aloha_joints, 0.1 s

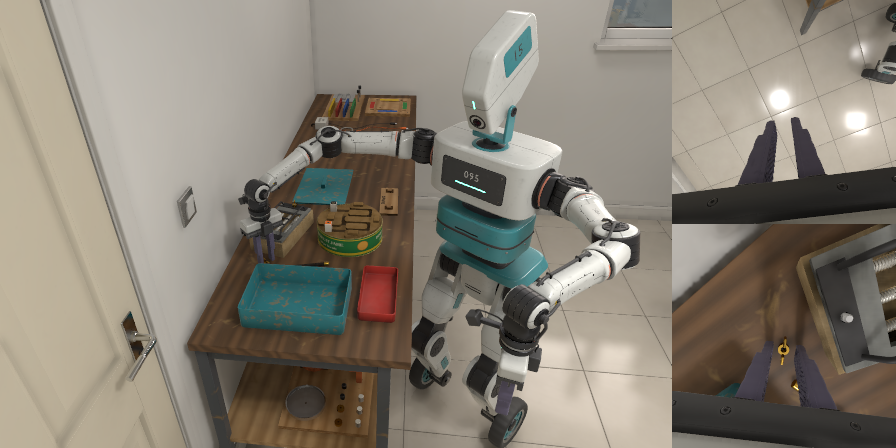R joints 94 54 -112 58 -78 75 -82, 539 -494 25, 0 0 -100, -99 11 0, 30. L joints 107 41 -111 54 105 -90 -56, 586 399 159, 0 0 -100, -91 -41 0, 21. Torso joints 344. Base. Camera 1260 663 1025, -56 -62 -54, -73 68 -3
[1.863, 0.723, -1.929, 0.936, 1.841, -1.571, -0.976, 0.16, 1.641, 0.944, -1.958, 1.004, -1.355, 1.316, -1.436, 0.24, 0.344, 0.000, 0.000, 0.000]

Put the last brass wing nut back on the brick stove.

[1.863, 0.723, -1.929, 0.936, 1.841, -1.571, -0.976, 0.16, 1.640, 0.944, -1.958, 1.003, -1.355, 1.315, -1.436, 0.00, 0.344, 0.000, 0.000, 0.000]
